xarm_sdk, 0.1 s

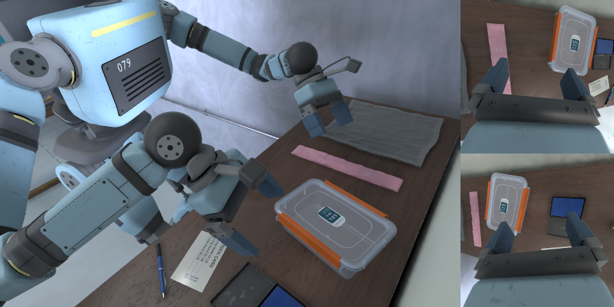R 609 -397 190, 64 6 -77, -14 -97 -20, 94. L 692 -73 174, 51 -44 -74, -53 -84 14, 94. Camera 698 -660 514, -34 74 -58, 93 35 -10
right.set_servo_cartesian([609.4, -397.3, 190.1, -165.7, -37.7, -17.1])
right.set_gripper_position(850)
left.set_servo_cartesian([691.8, -73.0, 173.5, 169.6, -41.1, -25.3])
left.set_gripper_position(850)

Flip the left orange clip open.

right.set_servo_cartesian([632.4, -372.7, 169.8, -169.7, -33.0, -21.8])
left.set_servo_cartesian([717.1, -105.8, 161.3, 173.5, -35.3, -28.3])
